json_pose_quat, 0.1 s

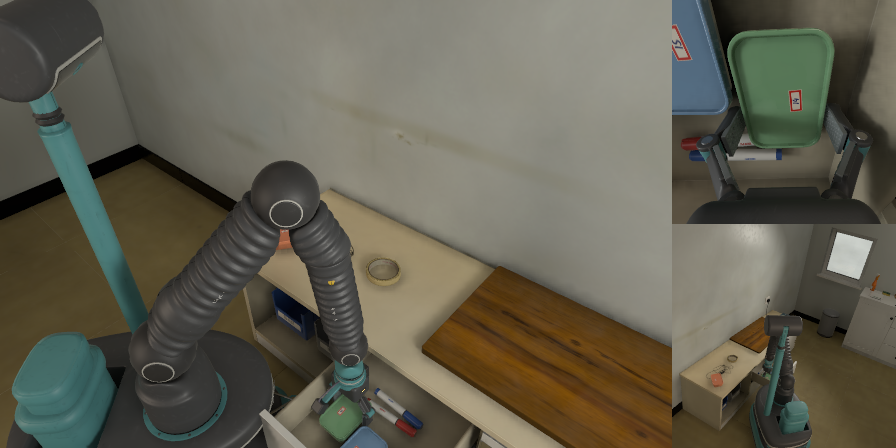R 414 24 261, 0 0 -100, -71 71 0, 84. Camera 399 -596 1282, 0 79 -61, 100 -4 -4
{"arm": {"position": [0.414, 0.024, 0.261], "rotation": [0.001, -0.383, 0.924, 0.001], "gripper": 0.084}}

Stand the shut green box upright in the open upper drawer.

{"arm": {"position": [0.414, 0.024, 0.272], "rotation": [0.000, -0.383, 0.924, 0.001]}}
